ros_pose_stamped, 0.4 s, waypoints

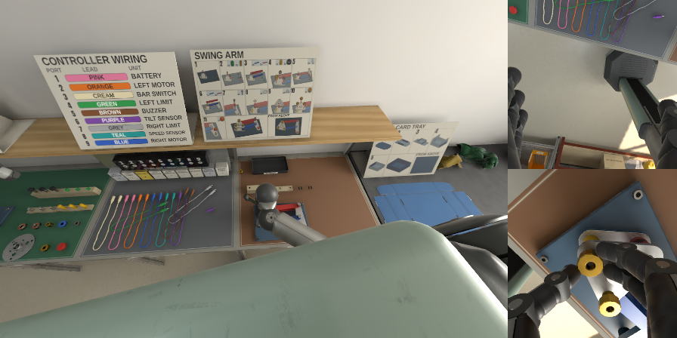R 350 -110 889, -1 1 -100, 77 -64 -1, 21, tips 0 -21 145, 23 12 146, 0 18 146, -23 81 144. L 361 429 1403, 0 0 -100, 0 -100 0, 126, tips 0 76 145, 23 -74 147, 0 -74 147, -23 -74 147. Base. Head -13 56. Camera 122 -14 1639, 54 -13 -83, -22 -97 0
right_pose: {position: {x: 0.3499, y: -0.1099, z: 0.8887}, orientation: {x: -0.906, y: -0.423, z: 0.002, w: 0.005}}
right_gripper: {position: 0.0210}
right_thumb: {thumb_x: 0.0000, thumb_y: -0.0206, thumb_z: 0.1450}
right_index: {index_x: 0.0230, index_y: 0.0124, index_z: 0.1462}
right_middle: {middle_x: 0.0000, middle_y: 0.0181, middle_z: 0.1459}
right_ring: {ring_x: -0.0230, ring_y: 0.0809, ring_z: 0.1442}
left_pose: {position: {x: 0.3609, y: 0.4291, z: 1.4032}, orientation: {x: 1.000, y: 0.000, z: -0.001, w: 0.001}}
left_gripper: {position: 0.1261}
left_thumb: {thumb_x: 0.0000, thumb_y: 0.0757, thumb_z: 0.1449}
left_index: {index_x: 0.0230, index_y: -0.0740, index_z: 0.1465}
left_middle: {middle_x: 0.0000, middle_y: -0.0740, middle_z: 0.1465}
left_ring: {ring_x: -0.0230, ring_y: -0.0740, ring_z: 0.1465}
base: {forward: 0.0000, left: 0.0000, turn_left: 0.000}
head: {pan: -0.227, tilt: 0.976}

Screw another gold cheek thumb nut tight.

right_pose: {position: {x: 0.3565, y: -0.1113, z: 0.8884}, orientation: {x: -0.625, y: -0.780, z: -0.002, w: 0.004}}
right_gripper: {position: 0.0242}
right_thumb: {thumb_x: 0.0000, thumb_y: -0.0214, thumb_z: 0.1439}
right_index: {index_x: 0.0230, index_y: 0.0151, index_z: 0.1459}
right_middle: {middle_x: 0.0000, middle_y: 0.0207, middle_z: 0.1460}
right_ring: {ring_x: -0.0230, ring_y: 0.0803, ring_z: 0.1444}
left_pose: {position: {x: 0.3607, y: 0.4295, z: 1.4029}, orientation: {x: 1.000, y: 0.000, z: -0.001, w: 0.001}}
base: {forward: 0.0001, left: -0.0008, turn_left: -0.001}
head: {pan: -0.225, tilt: 0.976}
